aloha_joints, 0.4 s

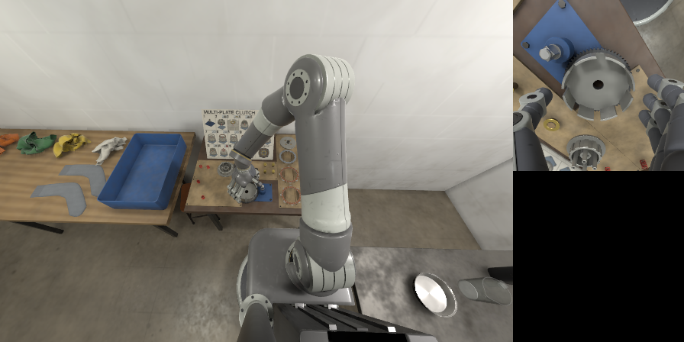R joints -7 38 27 124 -46 31 -81, 431 225 74, 0 0 -100, -74 67 0, 135, tips 0 -80 176, 30 78 178, 0 78 178, -30 78 178. Torso joints 845. Camera 10 158 875, 55 1 -84, 3 -100 0
[-0.130, 0.664, 0.469, 2.158, -0.811, 0.539, -1.412, 0.89, 0.000, -0.080, 0.176, 0.030, 0.078, 0.178, 0.000, 0.078, 0.178, -0.030, 0.078, 0.178, 0.845]

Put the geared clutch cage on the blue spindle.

[-0.178, 0.721, 0.414, 2.144, -0.845, 0.482, -1.353, 0.89, 0.000, -0.079, 0.175, 0.030, 0.077, 0.178, 0.000, 0.078, 0.179, -0.030, 0.078, 0.178, 0.845]
